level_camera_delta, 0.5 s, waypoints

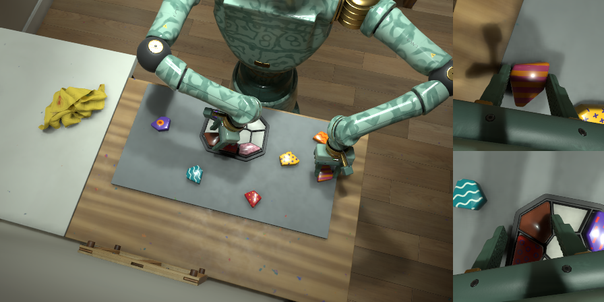R -69 1017 395, -48 88 -6, -12 0 99, 63. L 296 1053 279, -4 94 -34, -100 0 9, 50. Base. Camera 1097, -3 95 32, 100 3 0

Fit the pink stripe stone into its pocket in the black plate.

R534486451500429499500 L480457516500524500496 B500500500
